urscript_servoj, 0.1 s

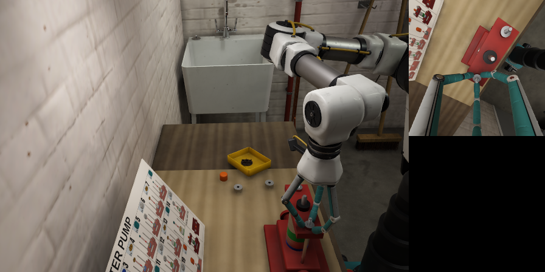R joints 104 -4 -87 106 101 -89 -71, 380 226 210, 0 0 -100, -100 -2 0, 19, tips 0 -15 199, 14 8 199, -15 8 199. Torso joints 338. Camera 560 731 788, 7 -83 -56, -100 -5 -5
servoj([1.8170, -0.0755, -1.5220, 1.8448, 1.7702, -1.5516, -1.2360])
rq_move(227)
set_thumb([0.000, -0.015, 0.199])
set_index([0.014, 0.008, 0.199])
set_middle([-0.015, 0.008, 0.199])
set_torso([0.338])

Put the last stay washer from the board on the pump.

servoj([1.8370, -0.0753, -1.4938, 1.8337, 1.7957, -1.5735, -1.2414])
rq_move(221)
set_thumb([0.000, -0.017, 0.199])
set_index([0.016, 0.010, 0.199])
set_middle([-0.016, 0.009, 0.199])
